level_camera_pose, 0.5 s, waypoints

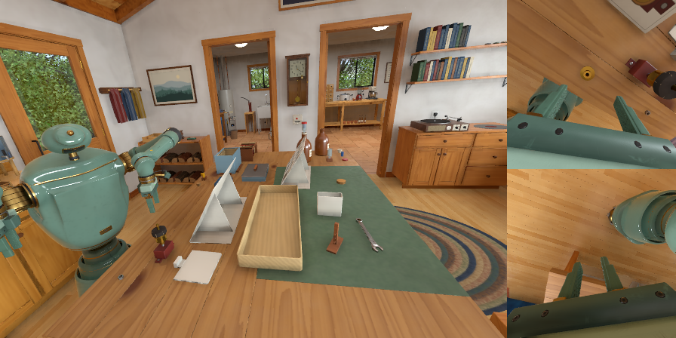R -834 435 559, 0 100 0, -37 0 93, 33. L -499 473 861, 0 100 -1, 21 -1 -98, 82. Base. Camera 630, -3 36 93, 100 8 0
R292609390500600500463500593033 L375618465500600499521499402082 B500500500

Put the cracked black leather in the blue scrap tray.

R292609390500600500462500593033 L389610438500600499520499402082
